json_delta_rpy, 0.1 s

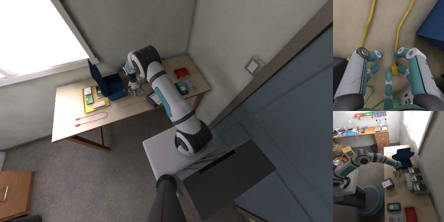R 674 122 874, -3 1 -100, 89 -46 -3, 50, tips 0 -33 146, 32 -11 147, 19 27 147, -19 27 146, -31 -10 147. Base. Camera 1 159 1692, 41 -21 -89, -44 -90 0

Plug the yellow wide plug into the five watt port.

{"arm": {"position": {"x": 0.7, "y": 4.4, "z": 7.2}, "rotation": {"roll": 0.4, "pitch": 0.9, "yaw": 0.0}}}
